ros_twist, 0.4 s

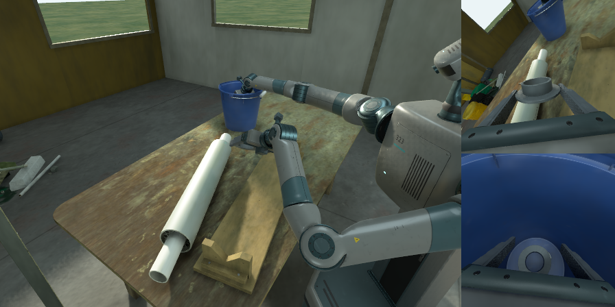R 435 -1060 109, 23 -51 -83, -93 -38 -3, 121. L 544 -343 236, 27 -77 -58, -91 1 -42, 107. Camera 759 517 767, -15 -83 -53, -98 18 -1

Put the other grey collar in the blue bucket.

right_twist: {linear: {x: -0.001, y: 0.004, z: 0.068}, angular: {x: 0.00, y: 0.00, z: 0.00}}
right_gripper: {position: 0.121}
left_twist: {linear: {x: 0.000, y: 0.000, z: 0.000}, angular: {x: 0.00, y: 0.00, z: 0.00}}
left_gripper: {position: 0.097}
